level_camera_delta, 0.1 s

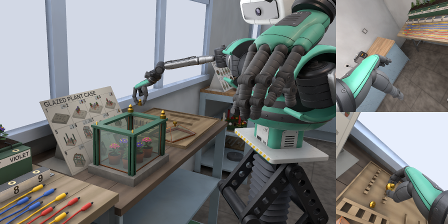R -130 391 1600, 0 100 1, -90 0 43, 17, tips 15 31 124, 23 63 125, 6 63 125, -10 43 56, -22 42 51. L 151 99 438, 1 100 -1, 82 0 58, 96, tips 15 12 123, 21 -106 124, 4 -106 125, -13 -107 122, -28 -104 102. Base. Camera 550, 1 26 96, 100 -5 0

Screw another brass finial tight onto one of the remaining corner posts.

R480472451499480500485t502517495i499491497m500493497r500500500l500500500 L500500500 B500500500
